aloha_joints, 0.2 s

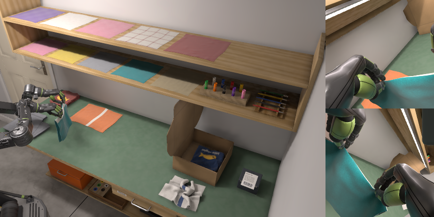R joints 97 12 -89 107 35 -91 83, 528 48 288, 43 -6 -90, 90 16 41, 0, tips 16 47 121, 22 58 125, 4 58 124, -13 54 121, -28 56 109. L joints 46 27 -22 120 16 -94 39, 559 195 291, 44 -7 -90, -90 -13 -42, 0, tips 16 -43 122, 22 -57 125, 4 -54 124, -12 -51 122, -27 -53 110. Torso joints 443. Base. Camera 675 -1557 1384, 28 77 -58, 94 -34 0
[0.802, 0.464, -0.378, 2.100, 0.276, -1.647, 0.687, 0.00, 0.016, -0.043, 0.122, 0.022, -0.057, 0.125, 0.004, -0.054, 0.124, -0.012, -0.051, 0.122, -0.027, -0.053, 0.110, 1.696, 0.215, -1.561, 1.859, 0.615, -1.584, 1.442, 0.00, 0.016, 0.047, 0.121, 0.022, 0.058, 0.125, 0.004, 0.058, 0.124, -0.013, 0.054, 0.121, -0.028, 0.056, 0.109, 0.443, 0.000, 0.000, 0.000]

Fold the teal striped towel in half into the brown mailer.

[0.828, 0.439, -0.395, 2.138, 0.197, -1.724, 0.750, 0.00, 0.018, -0.055, 0.117, 0.021, -0.046, 0.121, 0.004, -0.052, 0.123, -0.012, -0.051, 0.122, -0.027, -0.053, 0.110, 1.711, 0.258, -1.550, 1.882, 0.600, -1.513, 1.365, 0.00, 0.017, 0.058, 0.116, 0.021, 0.048, 0.121, 0.004, 0.055, 0.123, -0.013, 0.054, 0.121, -0.028, 0.056, 0.109, 0.443, 0.000, 0.000, 0.000]
